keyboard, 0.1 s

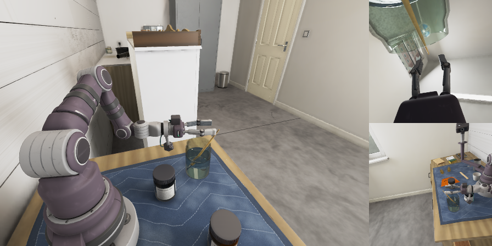R 69 239 399, 100 1 9, -9 0 100, 39. Camera 1217, 0 49 87, 100 0 0

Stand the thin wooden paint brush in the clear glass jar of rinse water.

> a1 r9 s1 j4 z18
